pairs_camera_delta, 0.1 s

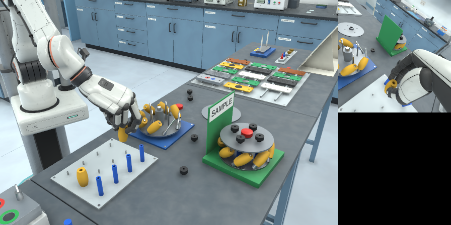R -147 42 921, 6 79 61, 98 7 -19, 20, tips 22 46 177, 34 87 178, 9 88 178, -14 59 80, -31 59 73. Camera 616, -2 -87 -48

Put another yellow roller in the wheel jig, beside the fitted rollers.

position x=+38 y=-22 z=+24 rotation rx=-0.7 ry=-8.6 rz=+2.2 grip=-15 thumb thumb_x=+0 thumb_y=+13 thumb_z=-3 index index_x=-1 index_y=-5 index_z=-2 middle middle_x=+0 middle_y=-6 middle_z=-2 ring ring_x=+0 ring_y=+1 ring_z=-1 little little_x=+1 little_y=+0 little_z=+0
